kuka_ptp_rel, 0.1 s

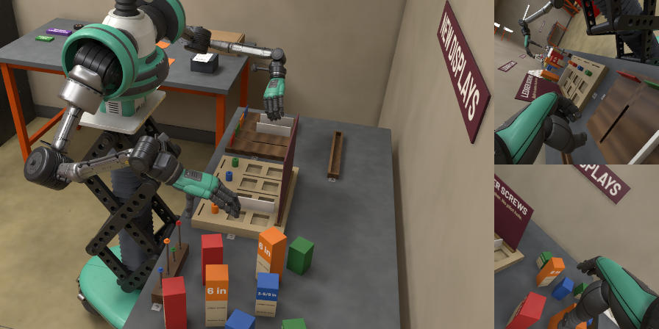R joints -19 39 42 121 67 -70 -18, 396 -442 1052, 24 5 -97, 95 19 24, 96, tips 15 -12 123, 21 106 124, 4 106 125, -13 107 122, -28 104 102. L joints 14 57 -15 91 100 -78 -104, 429 315 927, 29 -12 -95, 22 97 -5, 28, tips 15 -25 125, 21 -68 125, 4 -68 125, -12 -69 121, -28 -71 109. Torso joints 359. Base. Camera 638 -1320 1804, -15 82 -56, 98 22 5

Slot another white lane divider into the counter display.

L: PTP_REL {A1 -0.54, A2 0.22, A3 0.71, A4 -3.27, A5 0.73, A6 -1.00, A7 -3.52}
L: GRIP(28.2)
